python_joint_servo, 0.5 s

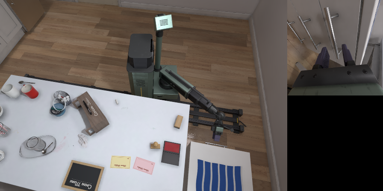R joints 44 73 73 -49 -62 -22, 418 -527 54, -13 -81 -57, -9 -57 82, 38. Torso joints 180. Base. Camera -90 -958 1426, -5 51 -86, 100 5 -3
arm.servo_j([0.769, 0.073, 0.073, -0.862, -1.084, -0.381])
arm.gripper.move(0.038)
torso.move(0.180)
base.move(0.000, 0.000, 0.000)

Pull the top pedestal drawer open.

arm.servo_j([0.844, 0.088, 0.088, -0.676, -1.095, -0.510])
